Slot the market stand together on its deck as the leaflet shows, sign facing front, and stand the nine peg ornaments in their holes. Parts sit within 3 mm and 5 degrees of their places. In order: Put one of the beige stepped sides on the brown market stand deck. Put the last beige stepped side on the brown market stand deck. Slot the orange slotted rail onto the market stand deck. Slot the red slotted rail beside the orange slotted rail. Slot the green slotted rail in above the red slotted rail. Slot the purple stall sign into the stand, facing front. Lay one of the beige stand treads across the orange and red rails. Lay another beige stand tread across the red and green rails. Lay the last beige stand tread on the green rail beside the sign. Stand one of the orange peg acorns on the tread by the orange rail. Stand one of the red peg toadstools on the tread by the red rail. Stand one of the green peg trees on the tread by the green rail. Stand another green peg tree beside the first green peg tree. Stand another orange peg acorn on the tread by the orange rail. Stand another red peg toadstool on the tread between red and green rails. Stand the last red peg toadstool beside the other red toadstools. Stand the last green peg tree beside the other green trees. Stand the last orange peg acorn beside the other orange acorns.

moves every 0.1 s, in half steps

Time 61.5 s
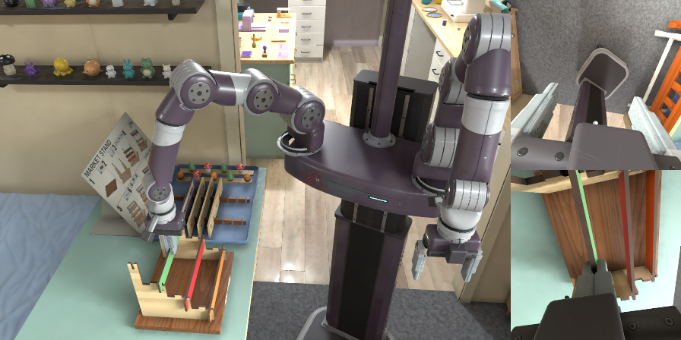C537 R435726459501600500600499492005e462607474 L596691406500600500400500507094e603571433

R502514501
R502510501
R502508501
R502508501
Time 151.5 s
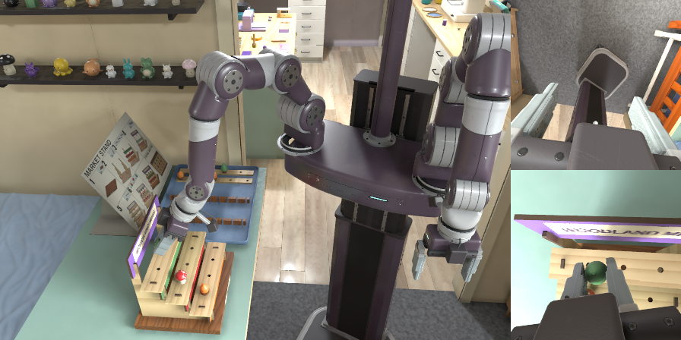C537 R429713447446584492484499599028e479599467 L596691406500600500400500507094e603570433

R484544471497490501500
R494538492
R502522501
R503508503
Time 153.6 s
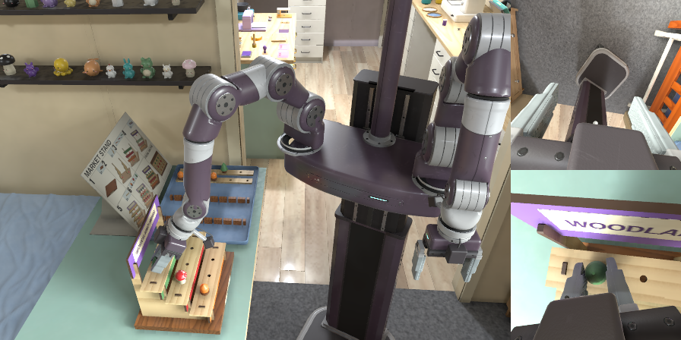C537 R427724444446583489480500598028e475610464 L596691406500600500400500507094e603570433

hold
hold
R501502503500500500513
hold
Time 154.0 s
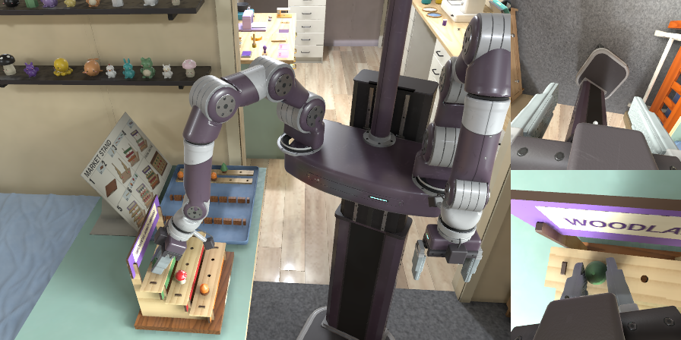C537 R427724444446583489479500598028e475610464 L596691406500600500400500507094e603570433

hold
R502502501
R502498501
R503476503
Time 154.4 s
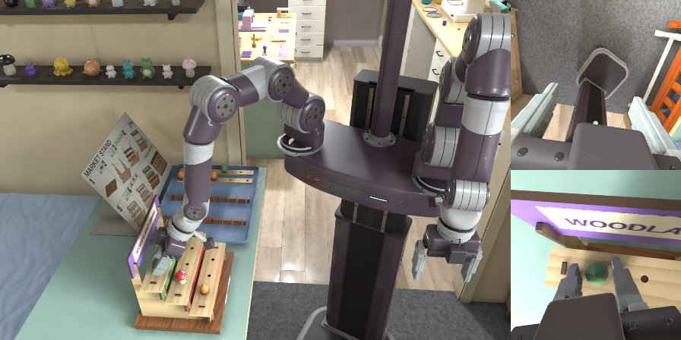C537 R427724444446583489479500598041e475610464 L596691406500600500400500507094e603570433

R503452503
R503426505500502500500
R504410514500504500500
R507418541500510500500
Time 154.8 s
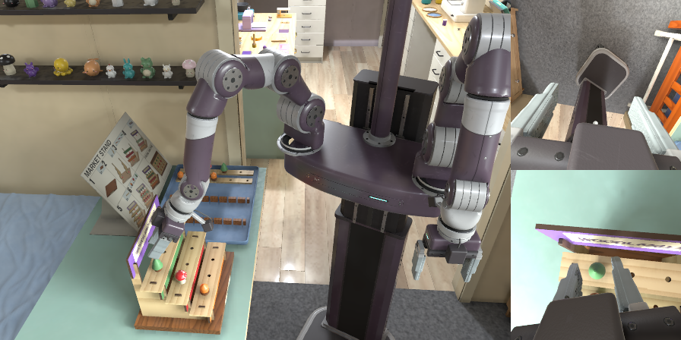C537 R428707446445583489481500598041e480597468 L596691406500600500400500507094e603570433

R512440570500518500500
R516480590500524500500
R516512603502528501503
R515528604503528499500
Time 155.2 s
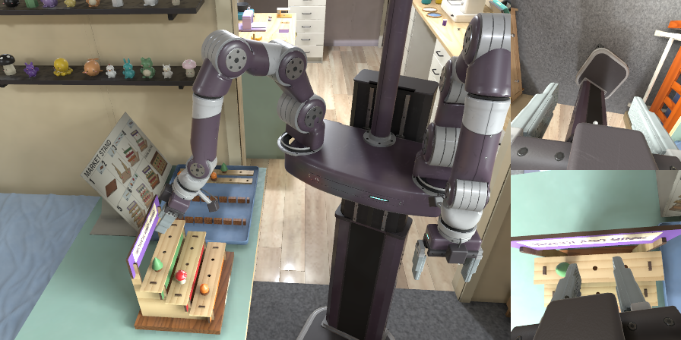C537 R430703462444583497496501600044e482590477 L596691406500600500400500507094e603570432

R517532605501528498500
R520532604500528500500
R521534606502530501500
R522534604502528501500
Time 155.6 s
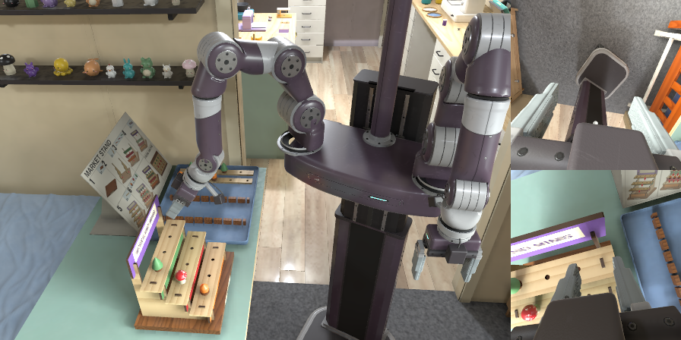C537 R434710488446583510520500598044e478593485 L596691406500600500400500507094e603570432

R520532604502528501500
R520532604502528501500
R520532604502528501503
R520532604502530501500
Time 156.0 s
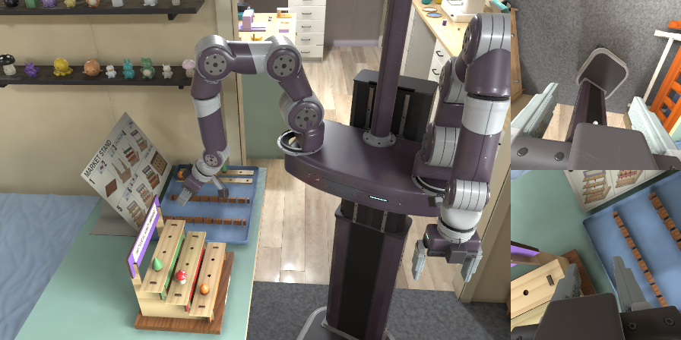C537 R438716507449583520536500593045e473599496 L596691406500600500400500507094e603570432

R522532604502530501500
R522534604500528500500
R520532604500528500500
R522532603502528501500
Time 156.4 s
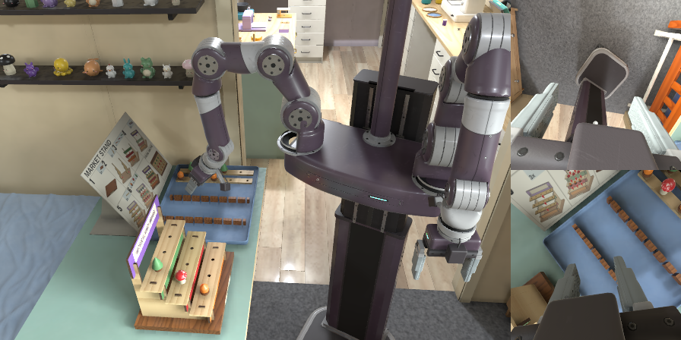C537 R442724532455584531557500582047e469606512 L596691406500600500400500507094e603570432

R522532603502528501500
R522532603502528501500
R522530603502528501500
R522530603502530501500
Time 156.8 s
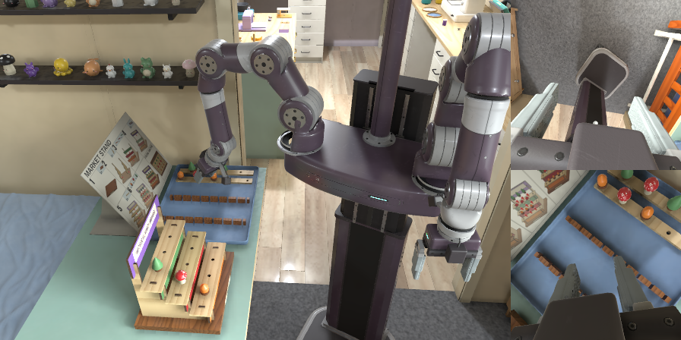C537 R446730551461583539571501571047e470612529 L596691406500600500400500507094e603570432

R522532603502530501503
R523532601503528499500
R525530601503528499500
R525530601502528501500
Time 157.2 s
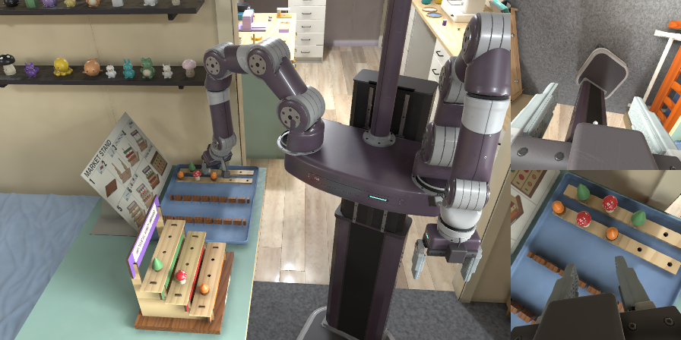C537 R451737576471583547585500552050e473619543 L596691407500600500400500507094e603570432

R523532601500528500500
R523530601500528500500
R524530599502528501500
R522528592503526499500
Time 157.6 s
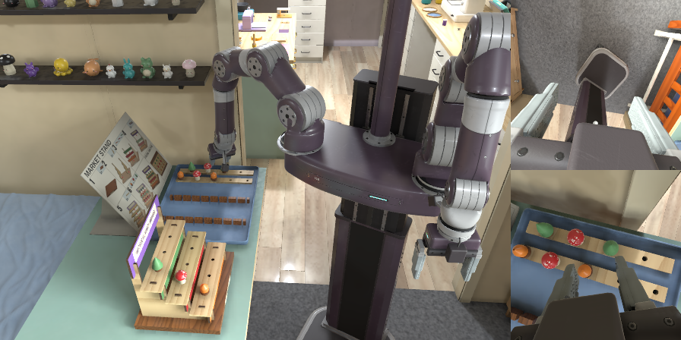C537 R456744598481583552594500534050e477627555 L596691407500600500400500507094e603570432

R519526580503524499500
R512524551502516501500
R507524522
R503514505
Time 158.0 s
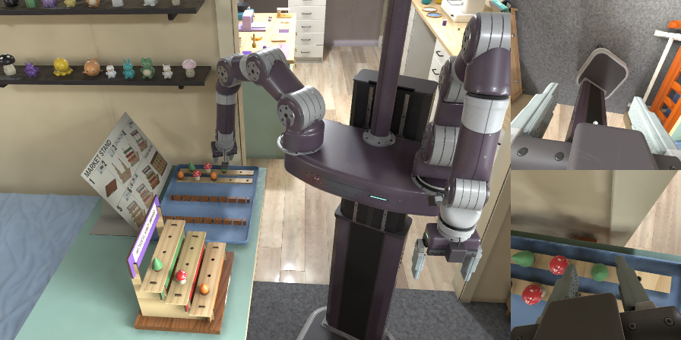C537 R458749607486583554597500525050e479634561 L596691407500600500400500507094e603570432

hold
hold
R503502499
R503506499500500500494
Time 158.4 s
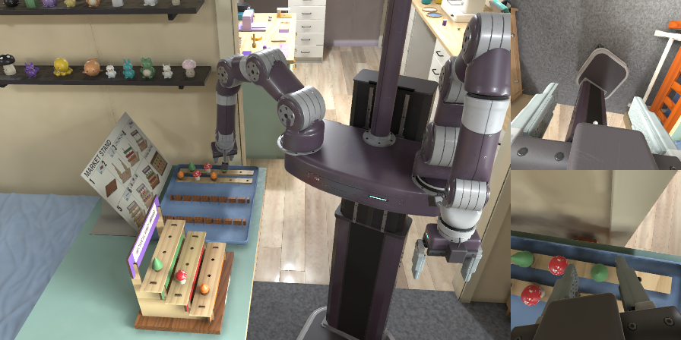C537 R458749607486583554597500525049e479635561 L596691407500600500400500507094e603570432

R503520499
R501534498500502500497
R501544498
R501548498
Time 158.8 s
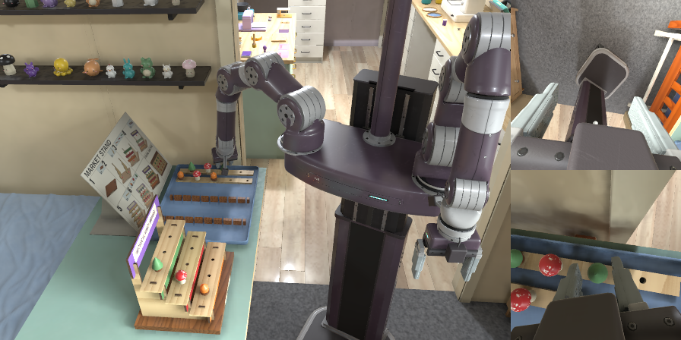C537 R458757607487583554597500524041e478641561 L596691407500600500400500507094e603570432

R501540498
R501524496
R501512498
hold
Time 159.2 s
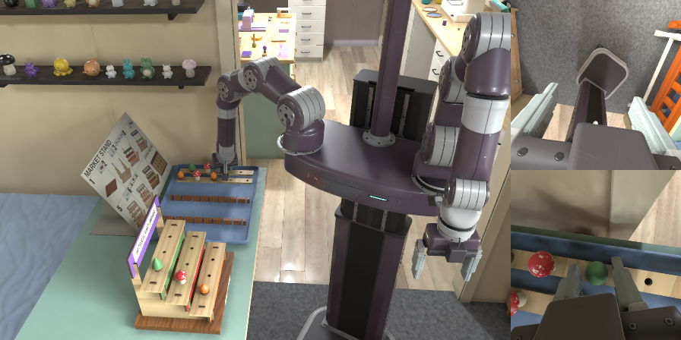C537 R458762607487583554597500524041e478647561 L596691407500600500400500507094e603570432

R503500499
hold
R501502498500500500460
R501502498
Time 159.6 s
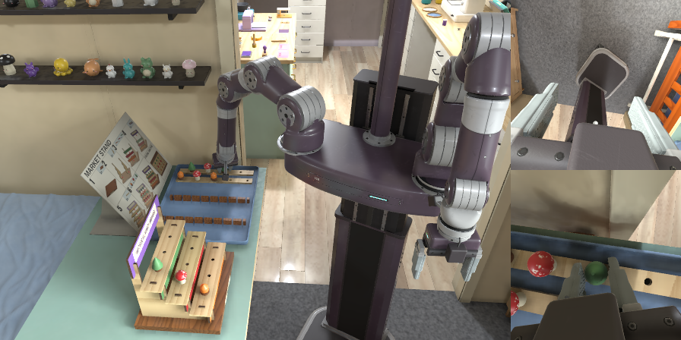C537 R458762607487583554597500524033e478647561 L596691407500600500400500507094e603570432

hold
hold
R501496498
R501476498
R501452496500498500500
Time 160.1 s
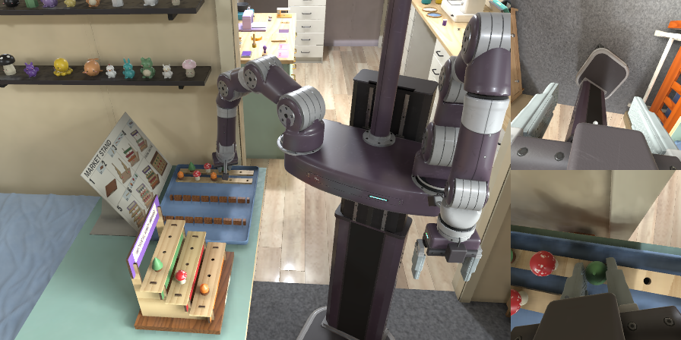C537 R458761607487583554597500524028e478645561 L596691407500600500400500507094e603570432

R499430477500494500500
R495422454500488500500
R491438425500480500500
R488460403500474500500
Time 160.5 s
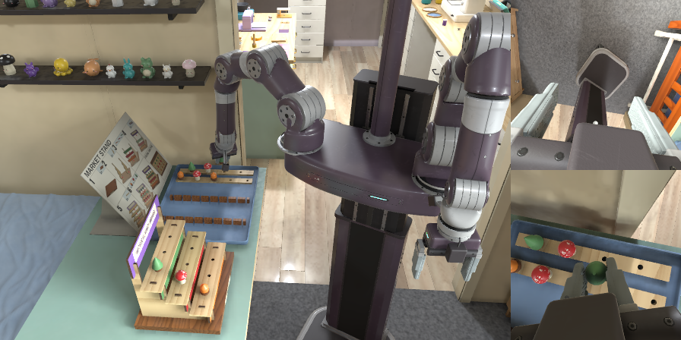C537 R457746600482583553595500531028e478629557 L596691407500600500400500507094e603570432

R483474393500472500500
R483478393498470499500
R485476394498470499500
R485476394500470500500
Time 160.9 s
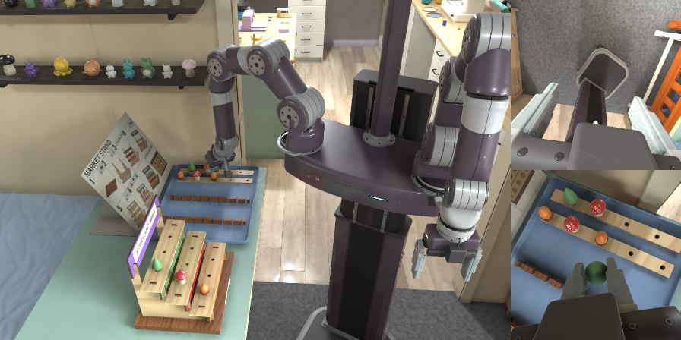C537 R453738575471583548585499553028e474621545 L596691407500600500400500507094e602570433

R487476390499470502500
R487476390497470501500
R487476390498470499500
R486476392498470499500
